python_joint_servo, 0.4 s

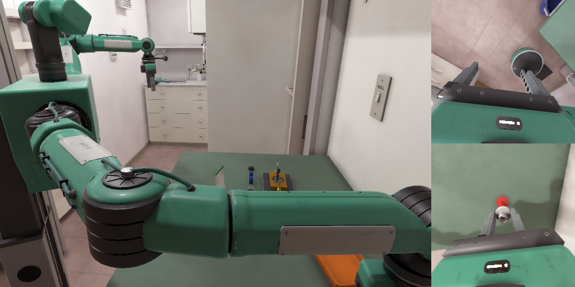R joints 95 75 -98 55 -87 88 -79, 537 -774 1125, 0 1 -100, 86 -51 -1, 34. L joints 11 120 -5 109 120 -87 14, 418 523 1320, 0 0 -100, 0 -100 0, 110. Torso joints 779. Base. Camera 189 -931 1546, 35 86 -36, 92 -38 -1
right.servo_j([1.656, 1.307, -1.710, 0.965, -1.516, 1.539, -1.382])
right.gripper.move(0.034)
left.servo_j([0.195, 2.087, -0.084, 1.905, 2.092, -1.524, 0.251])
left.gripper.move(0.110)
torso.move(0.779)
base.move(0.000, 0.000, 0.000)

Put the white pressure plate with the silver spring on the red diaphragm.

right.servo_j([1.638, 1.299, -1.742, 0.889, -1.491, 1.503, -1.452])
right.gripper.move(0.028)
left.servo_j([0.195, 2.087, -0.084, 1.905, 2.092, -1.525, 0.250])
